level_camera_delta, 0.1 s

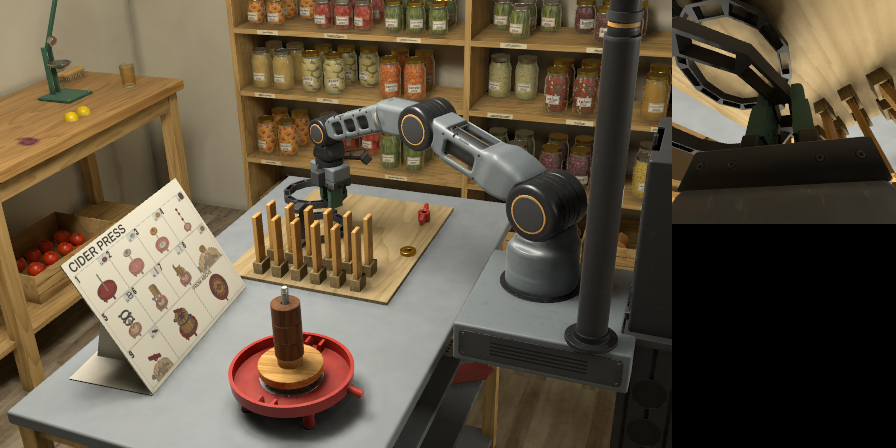R -52 852 1864, 0 100 -1, 61 -1 -79, 17. Base. Camera 971, -2 44 90, 100 5 0

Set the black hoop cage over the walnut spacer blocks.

R499484501501501501483 B500500500
